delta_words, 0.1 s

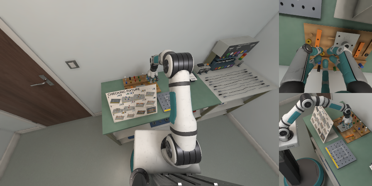R 125 715 679, -1 100 4, -85 -3 53, 27, tips 0 -25 146, 19 -7 145, 12 16 146, -12 16 146, -19 -7 145. Base. Camera 861, 0 81 59, 100 0 0

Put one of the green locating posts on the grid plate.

R left 25 down 6 away 22 cw 3 close 5t500501501i503499501m502503501r498503501l497499501
